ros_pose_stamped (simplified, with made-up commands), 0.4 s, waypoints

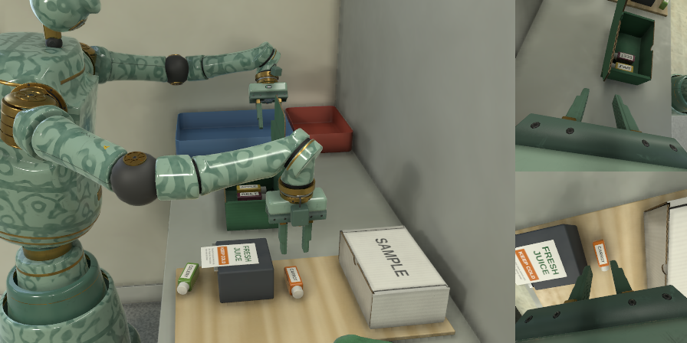R 606 -395 113, 0 6 -100, 100 4 0, 34. L 633 188 163, -1 -58 -82, -100 1 0, 44. Base. Camera 438 -1324 714, 9 90 -42, 99 -11 -1
right_pose: {position: {x: 0.6061, y: -0.3949, z: 0.1126}, orientation: {x: -0.694, y: -0.719, z: -0.022, w: 0.023}}
right_gripper: {position: 0.0336}
left_pose: {position: {x: 0.6326, y: 0.1879, z: 0.1627}, orientation: {x: 0.670, y: -0.677, z: 0.213, w: 0.215}}
left_gripper: {position: 0.0435}
base: {forward: 0.0000, left: 0.0000, turn_left: 0.000}

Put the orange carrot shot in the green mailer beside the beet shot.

right_pose: {position: {x: 0.6079, y: -0.3932, z: 0.0348}, orientation: {x: -0.694, y: -0.719, z: -0.022, w: 0.023}}
right_gripper: {position: 0.0456}
left_pose: {position: {x: 0.6328, y: 0.1881, z: 0.1624}, orientation: {x: 0.670, y: -0.677, z: 0.212, w: 0.215}}
